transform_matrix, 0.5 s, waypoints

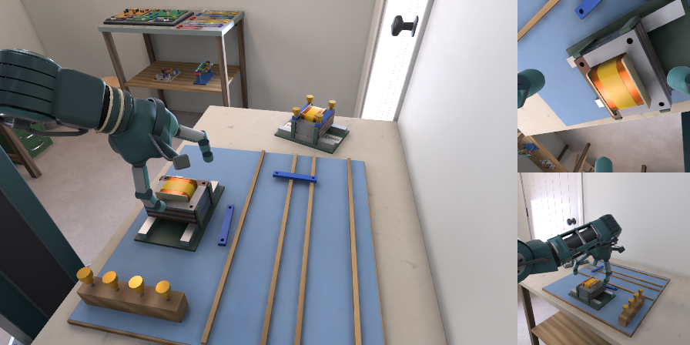R 404 68 127, -1 39 -92, -85 -48 -20, 115, tips 0 -64 152, 59 34 152, -56 32 153. Base. Camera 665 -288 455, -21 74 -64, 97 25 -3
matrix: 0.521 -0.854 -0.005 0.404 -0.785 -0.481 0.391 0.068 -0.337 -0.200 -0.920 0.127; gripper: 0.115; thumb: 0.000 -0.064 0.152; index: 0.059 0.034 0.152; middle: -0.056 0.032 0.153
base: 0.000 0.000 0.000

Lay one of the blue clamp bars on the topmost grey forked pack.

matrix: 0.511 -0.860 -0.005 0.493 -0.849 -0.506 0.156 0.117 -0.137 -0.075 -0.988 0.135; gripper: 0.098; thumb: 0.000 -0.057 0.153; index: 0.048 0.027 0.154; middle: -0.043 0.025 0.153
